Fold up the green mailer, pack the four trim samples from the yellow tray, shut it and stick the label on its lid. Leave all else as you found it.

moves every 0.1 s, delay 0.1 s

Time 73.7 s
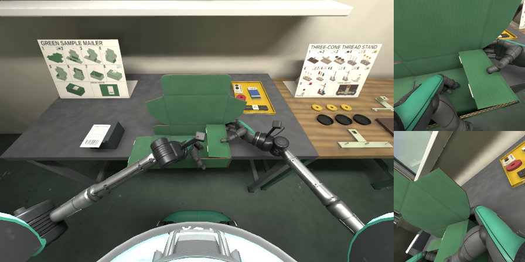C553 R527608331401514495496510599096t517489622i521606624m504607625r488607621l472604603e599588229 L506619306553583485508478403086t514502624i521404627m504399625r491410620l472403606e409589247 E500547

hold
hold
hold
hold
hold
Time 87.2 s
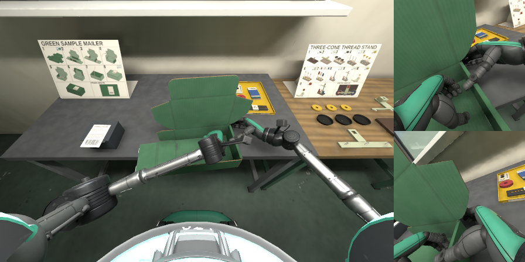C553 R538613334409542497496498600096t536487622i521601625m504601625r488602621l472601604e606582231 L529621318534594502505500400044t515483625i521424626m504423625r487423622l472421609e433591264 E500547

hold
Rt460513500
hold
Rt461513500
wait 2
L500502503
Rt463512501 L500502504
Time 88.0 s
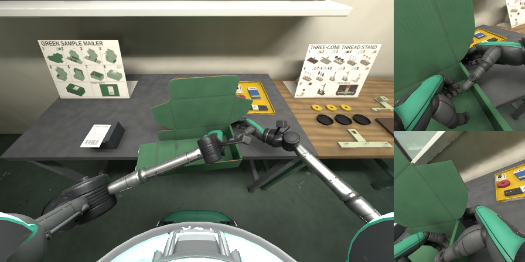C553 R538613334409542498497499600096t536487622i521601625m504601625r488602621l472601604e606582231 L529621318534594502504501400044t515483625i521424626m504423625r487423622l472421609e433591264 E500547

Rt462512501
Rt464512501
hold
Rt464512502
Rt465511502 B500499500
B500491500
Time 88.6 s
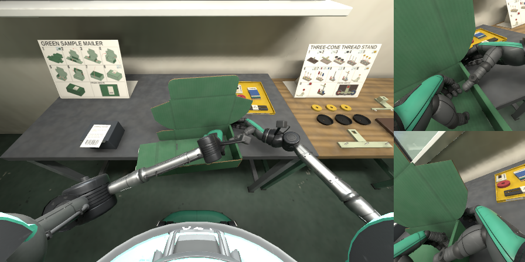C553 R538613334409542498497498600096t538488622i521601625m504601625r488602621l472601604e606583231 L529621319534594502504501400044t515483625i521424626m504423625r487423622l472421609e433591265 E500547

Rt465511502 B500479500
Rt464510502 B500466500
B500459499
L504503501 B500458499
Rt463504501 B500465499
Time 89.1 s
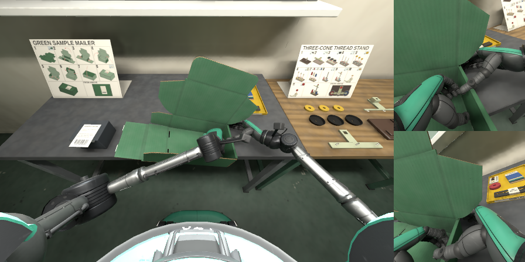C553 R537615333409541500499498600091t543496622i521601625m504601625r488602621l472601604e604584230 L528619320534594504505502400044t515483625i517424625m504423625r489424621l474421609e433590265 E500547

Rt460503501 Li504500501 B500477499
Rt460503501 Lr498499501l498501500
Rt458503501 Lt502500500i505500501r498498501
Li506500501l497501500
Rt458503501 Li506501500
